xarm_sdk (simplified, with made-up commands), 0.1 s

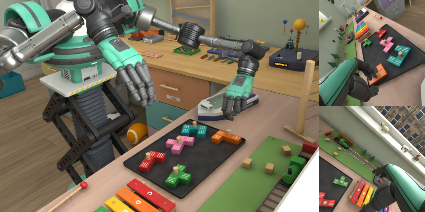R 525 -208 290, 0 0 -100, 100 0 0, 96, tips 15 -12 123, 21 106 124, 4 106 125, -13 107 122, -28 104 102. L 590 155 81, 0 -1 -100, -5 100 -1, 21, tips 15 -29 124, 24 -65 125, 6 -65 125, -10 -40 66, -21 -39 59. Base. Camera 1032 -653 591, -62 64 -46, 75 66 -8
right.set_servo_cartesian([525.5, -208.5, 289.9, -179.9, 0.0, 90.0])
right.set_gripper_position(850)
right.move_thumb(14.9, -12.0, 123.1)
right.move_index(21.1, 105.6, 124.2)
right.move_middle(3.9, 106.3, 125.3)
right.move_ring(-12.5, 106.7, 121.6)
right.move_little(-28.2, 104.3, 102.2)
left.set_servo_cartesian([590.4, 154.7, 80.6, -179.5, 0.2, -177.1])
left.set_gripper_position(185)
left.move_thumb(14.9, -29.0, 123.9)
left.move_index(23.8, -65.0, 125.1)
left.move_middle(6.4, -64.9, 124.9)
left.move_ring(-10.2, -40.4, 66.1)
left.move_little(-20.9, -38.6, 59.2)
base.move(0.0, 0.0, 0.0)

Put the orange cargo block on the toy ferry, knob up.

right.set_servo_cartesian([525.5, -208.3, 289.8, -180.0, 0.0, 90.0])
left.set_servo_cartesian([596.4, 125.4, 72.2, -179.9, 0.4, -176.7])
left.set_gripper_position(184)
left.move_thumb(15.0, -29.3, 123.9)
left.move_middle(6.5, -64.9, 124.9)
left.move_ring(-10.3, -40.4, 66.2)
left.move_little(-20.9, -38.8, 58.4)
